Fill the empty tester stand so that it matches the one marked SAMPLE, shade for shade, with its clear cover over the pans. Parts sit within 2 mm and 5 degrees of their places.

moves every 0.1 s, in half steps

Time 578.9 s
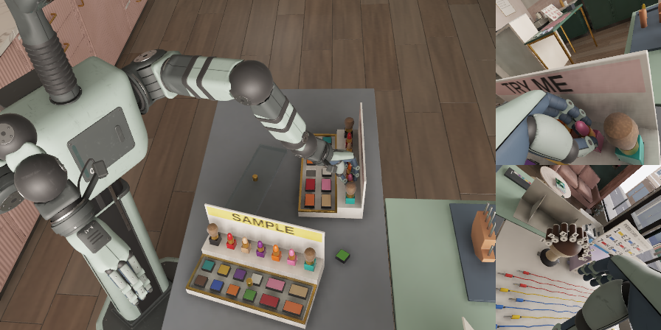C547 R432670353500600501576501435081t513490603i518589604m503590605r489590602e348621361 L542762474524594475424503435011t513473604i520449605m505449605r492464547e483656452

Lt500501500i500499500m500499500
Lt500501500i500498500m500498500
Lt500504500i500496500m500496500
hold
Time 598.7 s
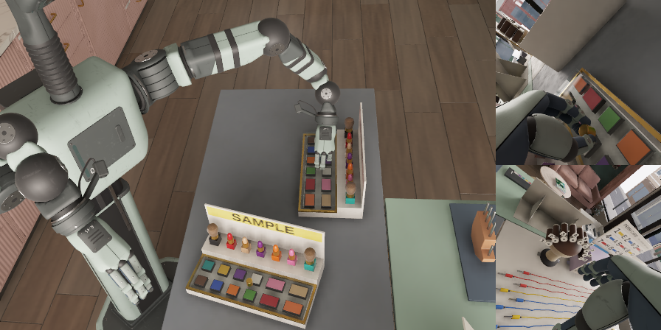C547 R432670353500600501576501435081t513490603i518589604m503590605r489590602e348621361 L524768497499600497512503599008t513470604i520448605m506449605r491464547e494669512

L488502500499500490500
L488500502
L490502503502500502500
L492502501501500506500
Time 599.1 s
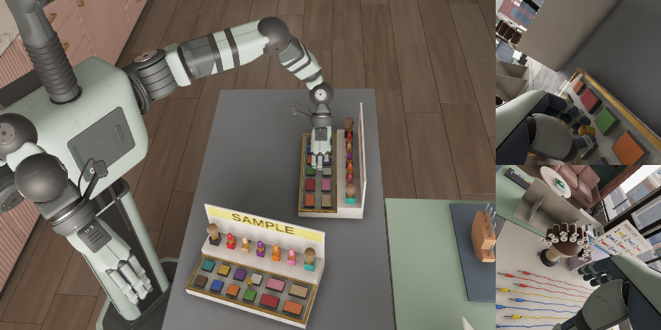C547 R432670353500600501576501435081t513490603i518589604m503590605r489590602e348621361 L522768497503600497512502599008t513470604i520448605m505449605r491464547e495668511

L494500501501500510500
L496498499501500510500
L498496500
L500496500
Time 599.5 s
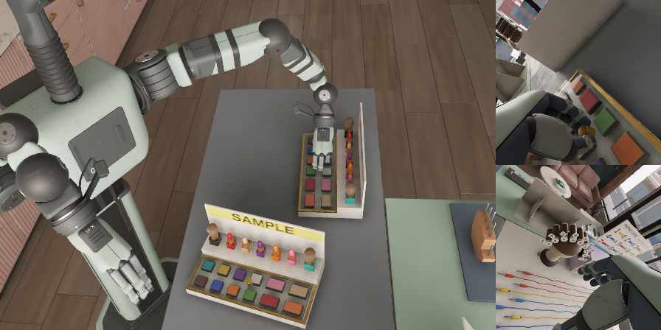C547 R433670353500600501576501435081t513490603i518589604m503590605r489590602e348621361 L523769497498600498512503599008t513470604i520449605m505449605r491464547e494669512

L500498500
L498500500
L498500500
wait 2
Lt501496499i499503499m500501500
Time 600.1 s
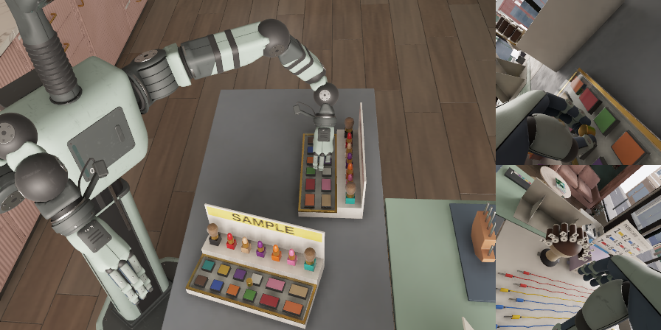C547 R432670353500600501576501435081t513490603i518589604m503590605r489590602e348621361 L523769497498600497512503599010t513471604i520448605m505449605r491464547e494670512

Lt499500500i500501500m500501500
Lt500501500i500499500m500499500
hold
Lt500501500i500499500m500498500
Lt500501500i500499500m500498500
Lt500506500i500495500m500494500
Lt500510500i500489500m500491500r500501504
Lt500515500i500488500m500489500r500501505
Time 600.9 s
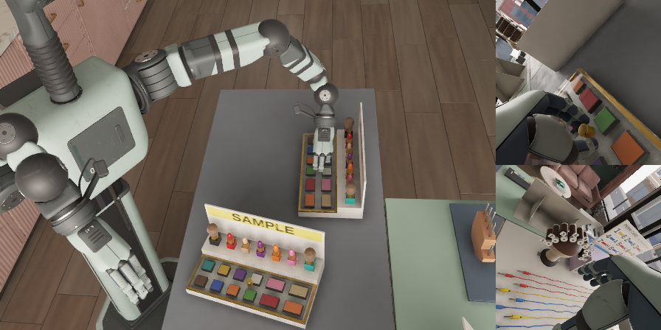C547 R432670353500600501576501435081t513490603i518589604m503590605r489590602e348621361 L523769497497600498512503599020t513476604i520443605m505443605r491465547e494670512

Lt500515500m500491501r500500506
Lt500513499i500497500r500501505
Lt500505500r501501504
Lt500499500
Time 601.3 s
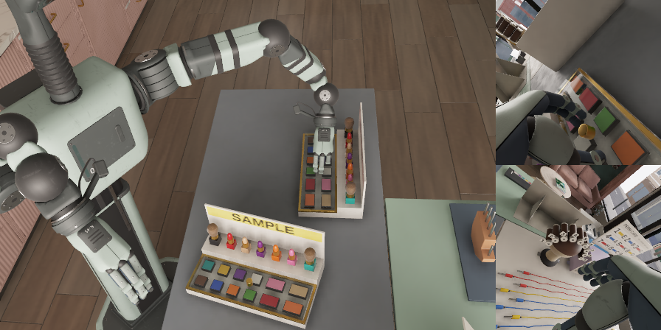C547 R432670353500600501576501435081t513490603i518589604m503590605r489590602e348621361 L523769497498600498512503599044t513491604i520435605m506434606r491466554e494670512

Lt500496501
L496494499
L496488499
L496476499
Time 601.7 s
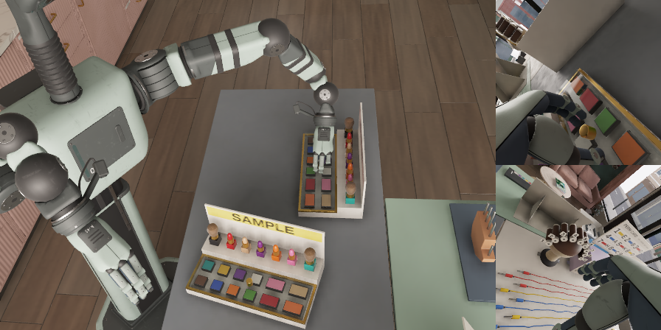C547 R432670353500600501576501435081t513490603i518589604m503590605r489590602e348621361 L523768497498600498512503599040t513487605i520435605m506434606r492466555e494669512

L494464503
L487452506
L482440512
L478430515
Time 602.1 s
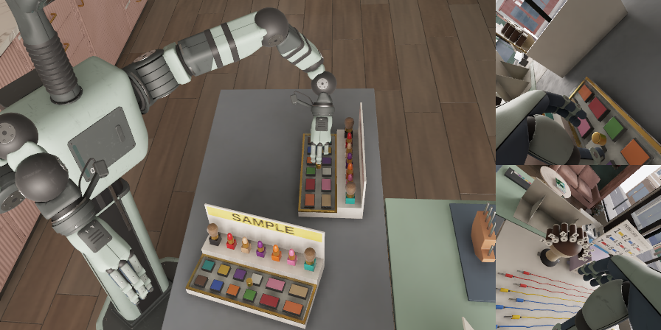C547 R433670353500600501576501435081t513490603i518589604m503590605r489590602e348621361 L521758499498600497511503599040t513487605i520435605m506434606r492466555e493660511

L471424520
L471424522e480438501
L473434519e476444511
L478448515
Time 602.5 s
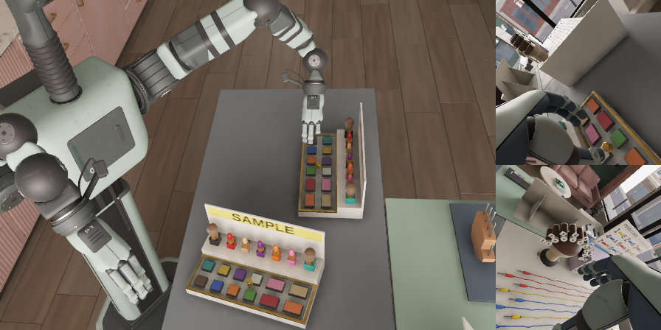C547 R432670353500600501576501435081t513490603i518589604m503590605r489590602e348621361 L515742503498600497512503599040t513487605i520435605m506434606r492466555e489646511

L482460514
L487474508
hold
L498496500
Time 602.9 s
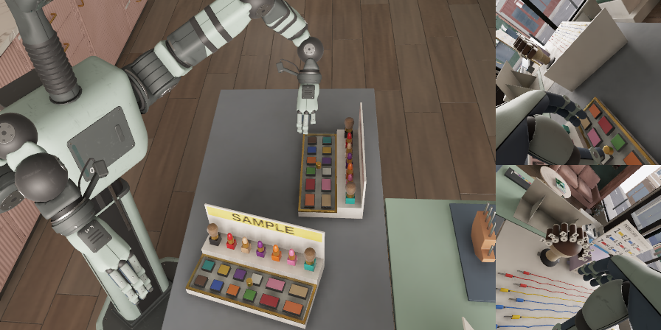C547 R432670353500600501576501435081t513490603i518589604m503590605r489590602e348621361 L513737505498600497512503599040t513487605i520435605m506434606r492466555e487641511

L498498500
hold
hold
hold
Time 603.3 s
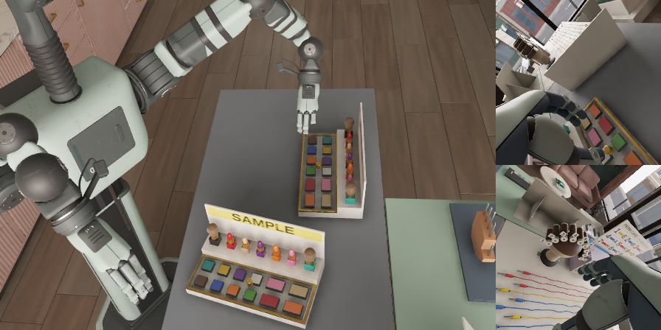C547 R432670353500600501576501435081t513490603i518589604m503590605r489590602e348621361 L513736505497600497512503599040t513487605i520435605m506434606r492466555e487641511

hold
hold
hold
hold
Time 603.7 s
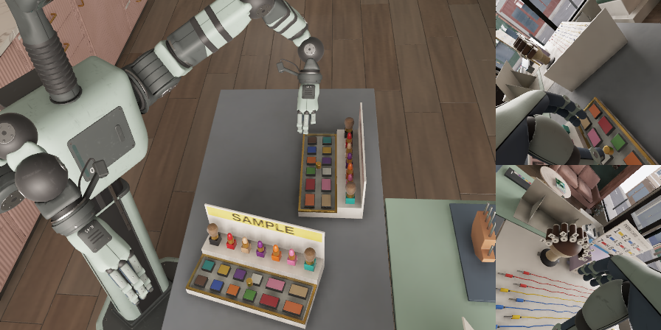C547 R432670353500600501576501435081t513490603i518589604m503590605r489590602e348621361 L513737505497600497512503599040t513487605i520435605m506434606r492466555e487641511

done
